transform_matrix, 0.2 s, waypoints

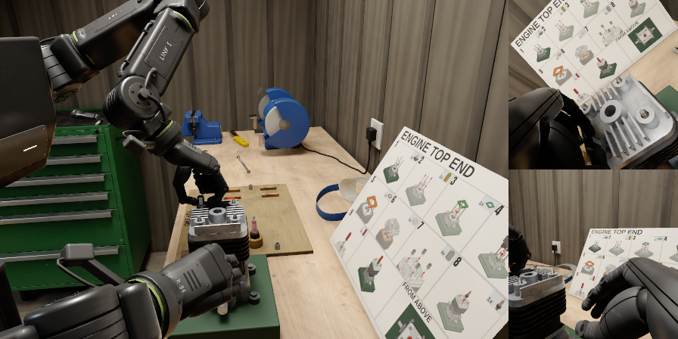R 482 -99 175, -18 76 -63, 79 49 36, 11, tips 13 27 105, 18 51 105, 3 51 105, -10 52 102, -23 53 92. L 426 66 185, -1 -2 -100, -94 -34 2, 7, tips 15 -25 91, 15 -53 91, 5 -36 62, -9 -34 55, -18 -33 48. Base. Camera 625 -479 462, -18 92 -35, 98 18 -4
right matrix: -0.581 0.794 -0.181 0.482 0.431 0.488 0.759 -0.099 0.691 0.363 -0.625 0.175; gripper: 0.011; thumb: 0.013 0.027 0.105; index: 0.018 0.051 0.105; middle: 0.003 0.051 0.105; ring: -0.010 0.052 0.102; little: -0.023 0.053 0.092
left matrix: 0.339 -0.941 -0.010 0.426 -0.941 -0.338 -0.019 0.066 0.015 0.016 -1.000 0.185; gripper: 0.007; thumb: 0.015 -0.025 0.091; index: 0.015 -0.053 0.091; middle: 0.005 -0.036 0.062; ring: -0.009 -0.034 0.055; little: -0.018 -0.033 0.048
base: 0.000 0.000 0.000

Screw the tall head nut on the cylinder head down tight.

right matrix: -0.582 0.793 -0.180 0.481 0.431 0.488 0.759 -0.100 0.690 0.364 -0.626 0.175; index: 0.018 0.051 0.106; ring: -0.010 0.051 0.102; little: -0.023 0.054 0.092
left matrix: 0.695 -0.719 -0.002 0.425 -0.719 -0.695 0.002 0.067 -0.003 0.000 -1.000 0.188; gripper: 0.006; thumb: 0.015 -0.025 0.090; index: 0.016 -0.054 0.092; ring: -0.009 -0.034 0.056; little: -0.018 -0.033 0.050
